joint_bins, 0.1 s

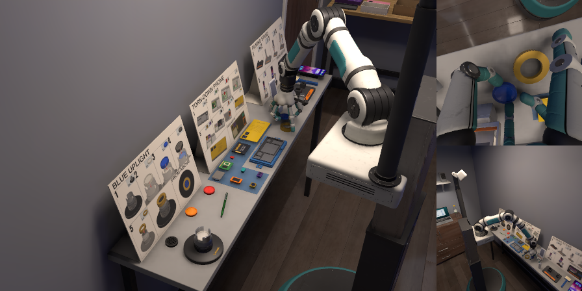R joints 41 59 84 0 36 -71, 515 -388 21, 0 0 -100, 87 50 0, 42, tips 0 -30 132, 103 -33 137, 16 22 132, -17 23 132, -103 -33 137. Torso joints 812. Base. Camera -221 1293 1166, 44 -68 -58, -84 -54 0

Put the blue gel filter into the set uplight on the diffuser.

125 118 140 128 118 135 65 128 128 128 128 128 128 128 128 128 128 128 128 128 128 128 128 128 128 128
